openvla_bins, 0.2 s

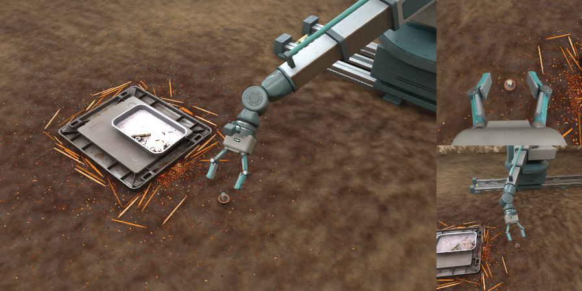R 16 93 1090, -37 92 -10, -87 -31 37, 71. Camera 898, -4 -72 -69

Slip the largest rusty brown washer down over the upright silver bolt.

135 99 120 128 128 128 187
